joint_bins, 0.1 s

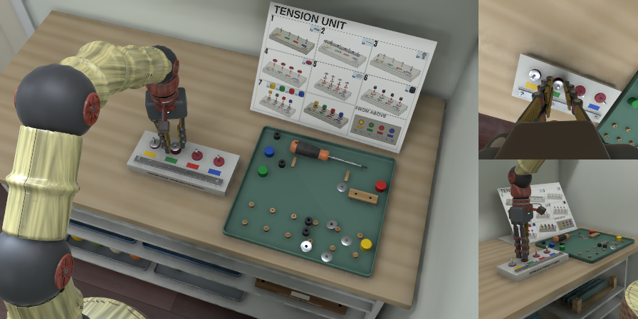R joints -23 15 31 87 1 47 -18, 563 234 64, 0 1 -100, 65 -76 -1, 24. Torso joints 141. Camera 35 -401 1153, 44 35 -83, 60 -80 -3

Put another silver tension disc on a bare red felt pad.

128 129 128 128 128 127 128 45 128
